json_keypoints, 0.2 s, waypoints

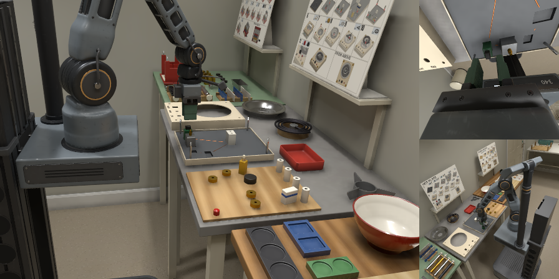R 339 139 106, 0 0 -100, 3 -100 0, 29. Base. Camera 178 -964 501, 19 90 -40, 98 -19 5
{"arm": {"points": [338.9, 138.5, 225.8, 338.8, 163.4, 105.8, 340.2, 114.1, 105.7]}, "base": [0.0, 0.0, 0.000]}

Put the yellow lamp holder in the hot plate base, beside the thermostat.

{"arm": {"points": [377.7, 70.5, 235.8, 383.5, 96.0, 115.8, 371.5, 45.0, 115.8]}, "base": [0.1, 0.0, 0.001]}
